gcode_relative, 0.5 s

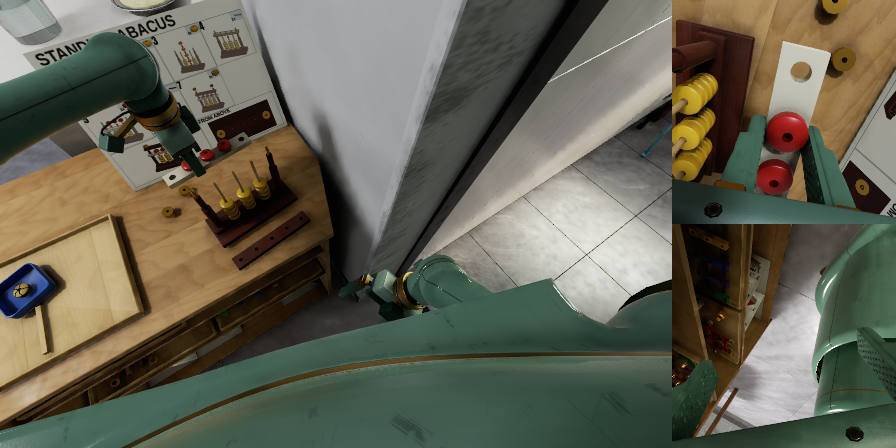R 238 -107 676, 9 56 -82, -63 -61 -48, 110. L 566 171 867, 0 -1 -100, 91 41 0, 29. Camera 139 -16 1323, 44 -11 -89, -25 -97 0

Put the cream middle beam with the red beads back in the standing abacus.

T2 G91 G1 X-24.1 Y-8.1 Z46.3 A0.0 B0.0 C0.0 S19.4
